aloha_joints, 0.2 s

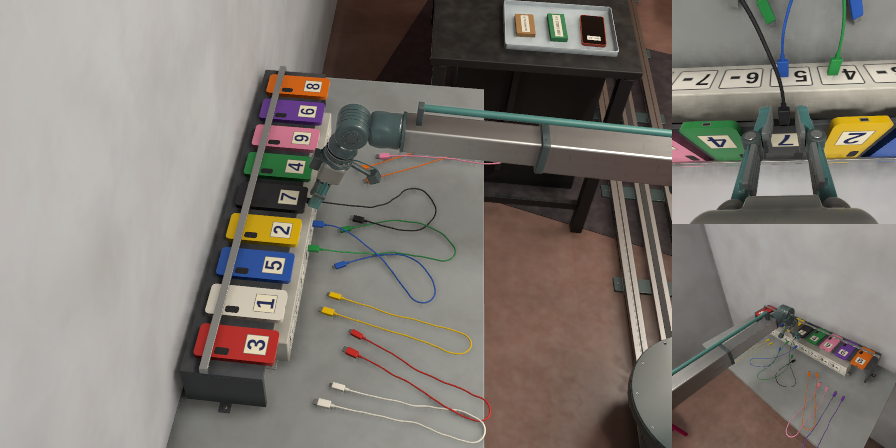R joints 0 92 250 250 0 -72 0, 1088 1 126, 35 0 -94, 0 100 0, 25. Torso joints 613. Base. Camera 903 1226 1434, 8 -66 -75, -99 -11 0
[-0.001, 1.609, 0.250, 0.250, -0.001, -1.257, 0.004, 0.26, 0.613, 0.000, 0.000, 0.000]

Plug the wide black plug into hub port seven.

[0.006, 1.627, 0.241, 0.241, -0.005, -1.274, 0.014, 0.26, 0.613, 0.000, 0.000, 0.000]
